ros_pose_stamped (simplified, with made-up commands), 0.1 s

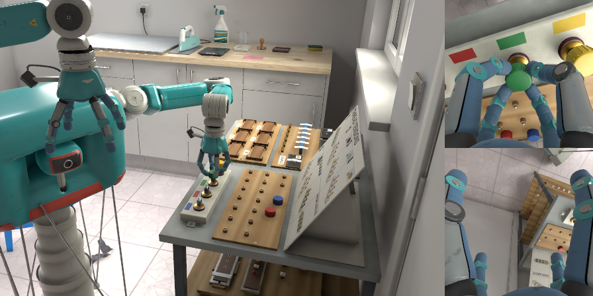R 438 -87 1157, 0 0 -100, 0 100 0, 126, tips 0 -73 123, 72 0 123, 0 72 123, -72 0 123. L 342 360 868, -2 -1 -100, -82 58 1, 26, tips 0 20 123, 20 0 123, 0 -19 122, -19 0 123. Base. Camera 1072 -431 1450, -60 68 -42, 75 67 2
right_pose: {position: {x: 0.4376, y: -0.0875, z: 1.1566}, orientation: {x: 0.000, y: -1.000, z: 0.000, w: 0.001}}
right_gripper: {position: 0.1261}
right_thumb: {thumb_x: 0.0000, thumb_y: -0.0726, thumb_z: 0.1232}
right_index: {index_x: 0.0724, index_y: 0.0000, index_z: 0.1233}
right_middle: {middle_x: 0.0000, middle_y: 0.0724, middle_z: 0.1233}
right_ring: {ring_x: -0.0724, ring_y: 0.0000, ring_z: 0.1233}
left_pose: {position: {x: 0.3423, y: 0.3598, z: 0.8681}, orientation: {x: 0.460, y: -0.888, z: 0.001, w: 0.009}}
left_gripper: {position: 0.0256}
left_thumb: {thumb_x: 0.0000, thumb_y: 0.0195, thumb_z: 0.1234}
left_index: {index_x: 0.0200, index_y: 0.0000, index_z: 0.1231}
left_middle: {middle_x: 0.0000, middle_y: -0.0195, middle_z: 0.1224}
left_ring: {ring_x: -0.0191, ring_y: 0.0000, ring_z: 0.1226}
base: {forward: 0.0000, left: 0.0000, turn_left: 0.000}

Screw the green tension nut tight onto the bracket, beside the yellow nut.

right_pose: {position: {x: 0.4379, y: -0.0876, z: 1.1565}, orientation: {x: 0.000, y: -1.000, z: 0.000, w: 0.001}}
left_pose: {position: {x: 0.3420, y: 0.3595, z: 0.8688}, orientation: {x: 0.638, y: -0.770, z: -0.001, w: 0.006}}
left_gripper: {position: 0.0293}
left_thumb: {thumb_x: 0.0000, thumb_y: 0.0221, thumb_z: 0.1234}
left_index: {index_x: 0.0226, index_y: 0.0000, index_z: 0.1230}
left_middle: {middle_x: 0.0000, middle_y: -0.0220, middle_z: 0.1224}
left_ring: {ring_x: -0.0217, ring_y: 0.0000, ring_z: 0.1226}
